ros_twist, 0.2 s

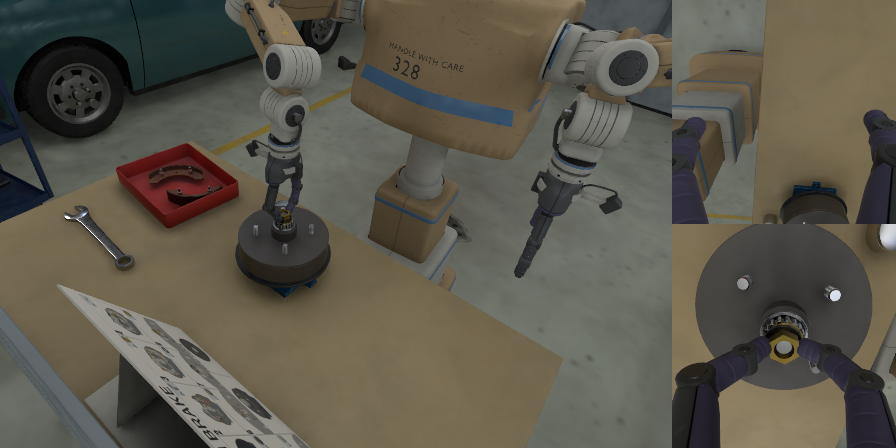R 425 -141 163, 0 0 -100, -100 -1 0, 18, tips 0 -18 146, 0 17 146. L 311 312 257, 0 -2 -100, 100 8 0, 126, tips 0 75 146, 0 -74 146. Base. Camera 975 299 744, -66 -37 -65, -55 83 8

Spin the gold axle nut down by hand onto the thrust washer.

right_twist: {linear: {x: 0.000, y: 0.000, z: 0.000}, angular: {x: 0.01, y: -0.01, z: -1.93}}
right_gripper: {position: 0.004}
right_thumb: {thumb_x: 0.000, thumb_y: 0.000, thumb_z: 0.000}
right_index: {index_x: 0.000, index_y: 0.000, index_z: 0.000}
left_twist: {linear: {x: 0.000, y: 0.000, z: 0.000}, angular: {x: 0.00, y: 0.00, z: 0.00}}
left_gripper: {position: 0.126}
left_thumb: {thumb_x: 0.000, thumb_y: 0.000, thumb_z: 0.000}
left_index: {index_x: 0.000, index_y: 0.000, index_z: 0.000}
cmd_vel: {linear: {x: 0.000, y: 0.000}, angular: {z: 0.00}}
